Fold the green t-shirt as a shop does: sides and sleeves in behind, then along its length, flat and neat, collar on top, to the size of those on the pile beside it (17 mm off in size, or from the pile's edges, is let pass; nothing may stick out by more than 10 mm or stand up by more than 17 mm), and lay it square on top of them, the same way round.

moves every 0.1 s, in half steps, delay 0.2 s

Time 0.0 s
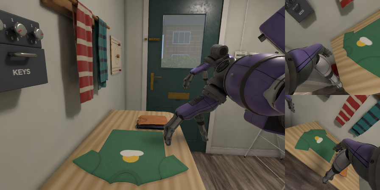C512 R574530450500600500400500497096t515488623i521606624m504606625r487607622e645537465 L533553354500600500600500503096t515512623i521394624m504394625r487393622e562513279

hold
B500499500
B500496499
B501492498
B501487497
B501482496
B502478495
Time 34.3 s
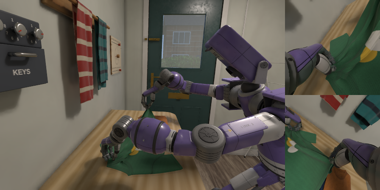C512 R510566474499600500400499508000t517548621i521555625m505554625r488550622e584542525 L467606404499600502570502428005t515462623i521443625m504441624r487445622e550558356

Lt500497499i500501499
Lt501492498i500504499m501502500
Lt502484495i499508497m501504499
Lt503477490i499513495m501507497
Lt503478489i499514494m500507497r500501500
Lt503478489
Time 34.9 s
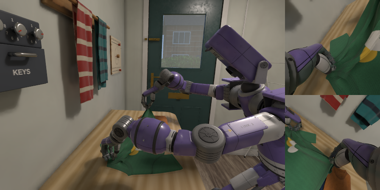C512 R510566474499600500400499508000t517548621i521555625m505554625r488550622e584542525 L467606404499600502570502428001t516459622i520444625m504442624r487445622e550558356

hold
Lt503478489i500515494m500507497r500501500
Lt503477489
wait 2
L502500500r500501500
L502498500500498500500
L504494497500496500500
L505488497500496500500e502492481
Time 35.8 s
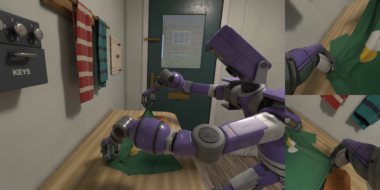C512 R510566474499600500400499508000t517548621i521555625m505554625r488550622e584542525 L467605404499600502570502429000t516458622i522443625m504443624r487447622e550558356

L509482494500494500500i497516493
L509478494500494500500
L511478494500492498500m501507497
L511476496500492498500
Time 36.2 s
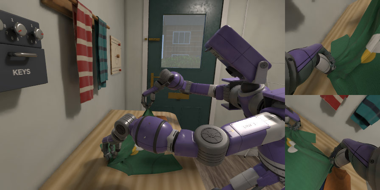C512 R510566474499600500400499508000t517548621i521555625m505554625r488550622e584542525 L468603403498600501573502431000t516458622i520443625m504443624r487448622e551557352

L513476493500492500500
L513478493500492500500
L511480494500492500500
L507482496500494500500
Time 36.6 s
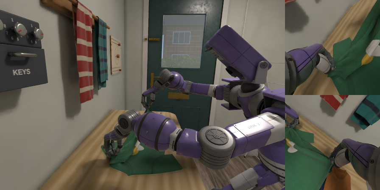C512 R510566474499600500400499508000t517548621i521555625m505554625r488550622e584542525 L471598402499600501576502436000t515458622i519443625m504443624r487448622e552556347

L505488497
L504492497500498500500
hold
L500498500
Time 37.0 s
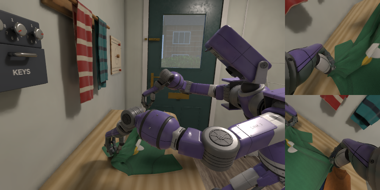C512 R510566474499600500400499508000t517548621i521555625m505554625r488550622e584542525 L472595401498600501579502438000t515458622i519443625m504443624r487448622e553555344

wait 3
L502498500
L504498497500498500500
L505496495500496500500
L507494494500496500500
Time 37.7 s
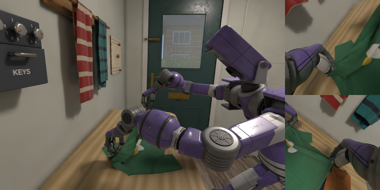C512 R510566474499600500400499508000t517548621i521555625m505554625r488550622e584542525 L473594401498600501579502439000t515458622i519443625m504443624r487448622e553555344

L509492494500494500500
L511490494500494500500
L514488491500492500500
R502500500 L516486489500490500500
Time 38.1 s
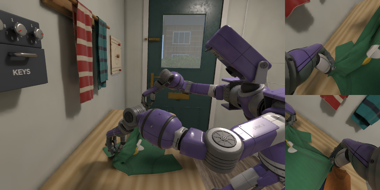C512 R510566474499600500400499508000t517548621i521555625m505554625r488550622e584542525 L474593400498600501581502441000t515458622i519443625m504443624r487448622e553555341

L518484488500490500500
L520482488500490498500
R500498500 L523480485500488498500
L525478483500486500500
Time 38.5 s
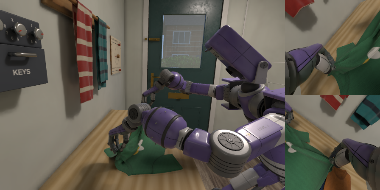C512 R510566474499600500400499508000t517548621i521555625m505554625r488550622e584542525 L477590398498600501585502447000t515458622i519443625m504443624r487448622e555554337

R502498500 L527478484500486500500e512486471
R502498500 L525476485500486500500
R502498500 L527474482500486498500
R502496500 L529472482500484498500
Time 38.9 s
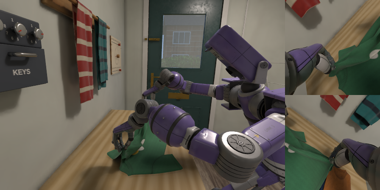C512 R511565473499600500400499508000t517548621i521555625m505554625r488550622e584542525 L483586395498600501589502455000t514458622i519443625m504443624r487448622e557552331

R504496499 L531472481500484500500
L531472483500486500500
R504498499 L531472483500486498500
R504496499 L531470483500486498500
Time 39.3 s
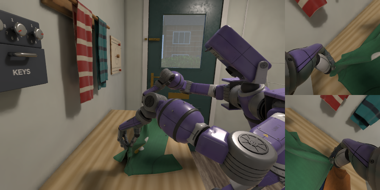C512 R511565473499600500400499508000t517548621i521555625m505554625r488550622e584542525 L489580391498600501594502466000t514458622i519443625m504443624r487448622e560550326

R504496499 L531468483500488500500
R504496499 L533466483500488500500
R506494499 L534468485500490498500
R506492501 L532468487500490498500
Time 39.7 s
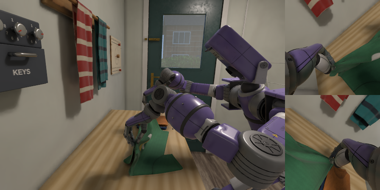C512 R512564473499600500400499508000t517548621i521555625m505554625r488550622e584541525 L495574387498600501597502475000t514458622i519443625m504443624r487448622e562548322

R508492500 L532468489500492500500
R512488498 L532466489500494500500
R516484497500500502500 L532466489500494500500
R516482497 L531468492500494498500e506478491
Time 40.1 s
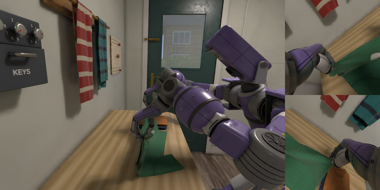C512 R513563473499600500400498508000t517548621i521555625m505554625r488550622e585541525 L502567384498600500598502482000t514458622i519443625m504443624r487448622e565545319

R518480498 L529468490
R520478498 L529470492500496500500
R522478496 L527470492500496502500
R522478496500500500500 L527470492500496500500
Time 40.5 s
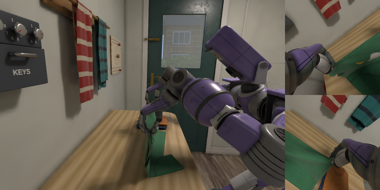C512 R517559473498600500400497508000t517548621i521555625m505554625r488550622e585540526 L509560382498600500599502486000t514458622i519443625m504443624r487448622e566541316

R522476496 L525472493500496500500
R524474497 L525472493500496500500
R524474497500500500500 L523474493
R524476497500500502500 L522476496500498500500
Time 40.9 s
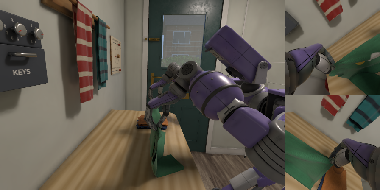C512 R521554472497600500400497508000t517548621i521555625m505554625r488550622e586538527 L514554381497600501599503489000t514458622i519443625m504443624r487448622e568538315

R522476496e507484505 L520476496500498502500
R522476496 L518476496498498502500
R520478496500500500500 L516480497
R518482498 L516484497500498500500
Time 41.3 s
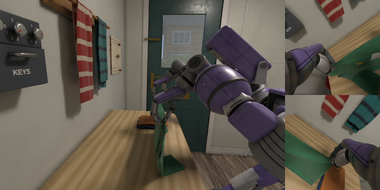C512 R526549471496600500400496508000t517548621i521555625m505554625r488550622e587535527 L519548380496600501599504491000t514458622i519443625m504443624r487448622e569536314

R516482499 L514484497
R516484497 L512484498
R514484497500500502500 L510486500
R512486498 L508488500
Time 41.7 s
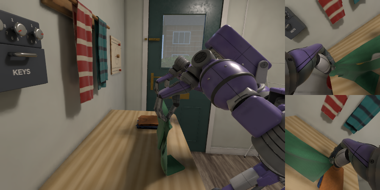C512 R530545471496600500400496508000t517548621i521555625m505554625r488550622e588533528 L522545379495600500600505492000t514458622i519443625m504443624r487448622e570534313

R510490498 L508492500
R508492498 L506494499
R506494499 L504496499
L502496500500500502500
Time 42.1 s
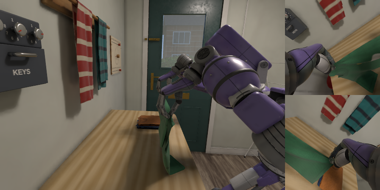C512 R532542470495600501400495508000t517548621i521555625m505554625r488550622e588531528 L524542379495600500600505492000t514458622i519443625m504443624r487448622e570532314

hold
hold
hold
hold
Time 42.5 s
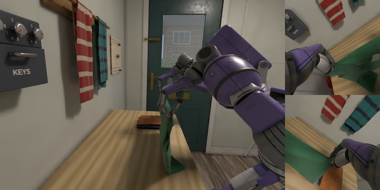C512 R533541470495600501400495508000t517548621i521555625m505554625r488550622e588531528 L525541379495600501600506492000t514458622i519443625m504443624r487448622e570532313

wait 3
R500502500 L498502500
R498504500 L498504498
R496508501 L496508499
R494510501 L494510499
R492512500 L492512502
R490514500 L490514502500500498500
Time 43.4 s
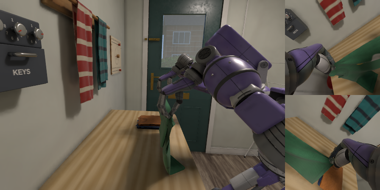C512 R533542470495600501400495508000t517548621i521555625m505554625r488550622e588531528 L524542379495600501600505492000t514458622i519443625m504443624r487448622e570533313

R490518500 L490518500
R488520502 L488520500
R486522503500500498500 L485522499
R484522501 L484524501
